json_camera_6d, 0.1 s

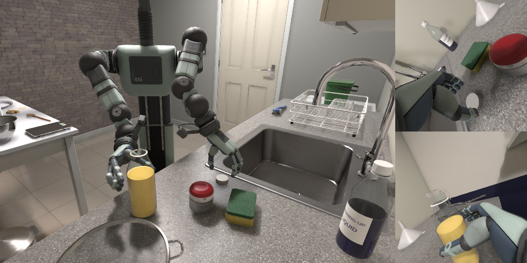R -146 102 532, 74 48 -47, -61 18 -77, 79, tips 13 -7 104, 18 86 105, 3 85 106, -10 85 102. L 74 113 652, -1 92 38, -87 -20 45, 56, tips 13 -5 104, 17 -74 105, 3 -74 105, -10 -72 103. Camera 395, 1 -93 -37
{"right": {"position": [-0.146, 0.102, 0.532], "rotation": [0.288, -0.860, -0.421, -0.607, 0.176, -0.775], "gripper": 0.079, "thumb": [0.013, -0.007, 0.104], "index": [0.018, 0.086, 0.105], "middle": [0.003, 0.085, 0.106], "ring": [-0.010, 0.085, 0.102]}, "left": {"position": [0.074, 0.113, 0.652], "rotation": [-0.495, 0.326, -0.805, -0.869, -0.199, 0.453], "gripper": 0.056, "thumb": [0.013, -0.005, 0.104], "index": [0.017, -0.074, 0.105], "middle": [0.003, -0.074, 0.105], "ring": [-0.010, -0.072, 0.103]}}

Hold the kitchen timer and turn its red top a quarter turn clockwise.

{"right": {"position": [-0.169, 0.094, 0.559], "rotation": [0.285, -0.859, -0.424, -0.611, 0.178, -0.771], "gripper": 0.081, "thumb": [0.013, -0.011, 0.104], "index": [0.018, 0.089, 0.105], "middle": [0.003, 0.090, 0.105], "ring": [-0.010, 0.089, 0.102]}, "left": {"position": [0.065, 0.097, 0.622], "rotation": [-0.672, 0.275, -0.687, -0.740, -0.265, 0.618], "gripper": 0.074, "thumb": [0.013, 0.005, 0.104], "index": [0.017, -0.084, 0.105], "middle": [0.003, -0.085, 0.105], "ring": [-0.010, -0.084, 0.102]}}
